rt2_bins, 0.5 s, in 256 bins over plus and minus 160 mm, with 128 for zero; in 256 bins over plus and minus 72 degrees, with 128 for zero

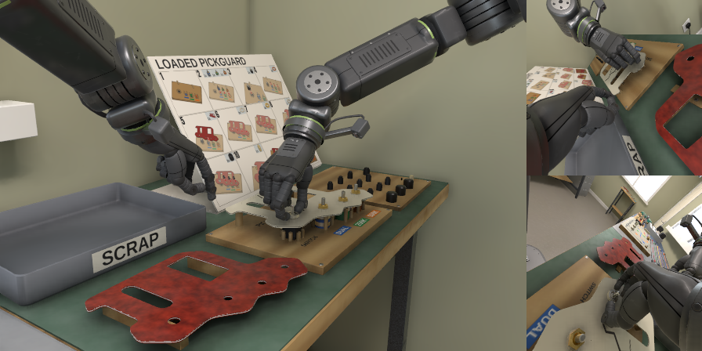R 434 41 29, -2 4 -100, -37 93 4, 12, tips 14 22 90, 14 57 91, 5 36 62, -8 34 55, -18 33 49. L 496 190 66, 13 4 -99, -27 96 0, 0, tips 28 -66 80, 24 -92 102, 5 -33 54, -8 -32 50, -19 -32 46. Base. Camera -68 461 273, 78 -57 -26, -59 -81 1

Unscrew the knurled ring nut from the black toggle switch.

0 130 126 127 128 128 95 236 128 131 128 128 124 128 128 128 128 128 128 128 128 128 128 128 128 128 128 128 128 254 128 128 128 128 128 128 128 128 128 128 128 128 128 128 128 128 128 128
